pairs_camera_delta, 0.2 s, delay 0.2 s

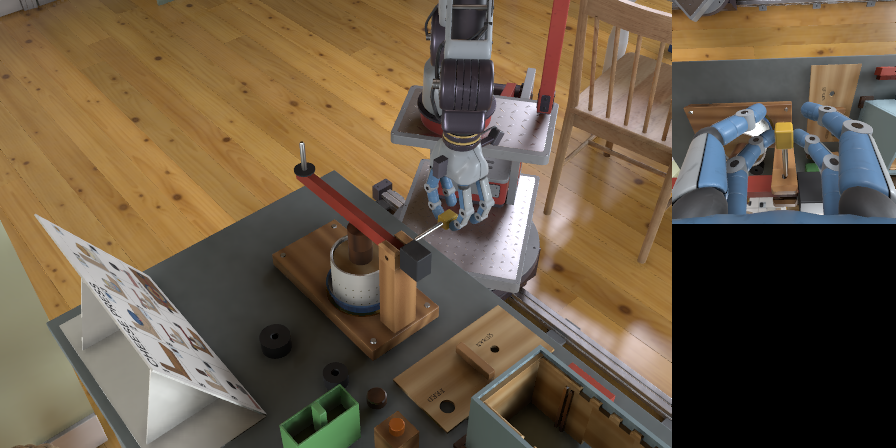R 203 -20 1279, 4 74 67, 61 51 -61, 38, tips 18 -27 146, 18 27 147, -18 16 149, -18 -17 149. Base. Camera 1087, -5 -73 -68

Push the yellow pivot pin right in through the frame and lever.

position x=-9 y=+6 z=+1 rotation rx=+0.0 ry=+0.0 rz=+0.6 grip=+1 thumb thumb_x=+0 thumb_y=+0 thumb_z=+0 index index_x=+0 index_y=+1 index_z=-1 middle middle_x=+0 middle_y=-13 middle_z=-5 ring ring_x=+0 ring_y=+13 ring_z=-4 | base forward=+0 left=+0 turn_left=+0.0
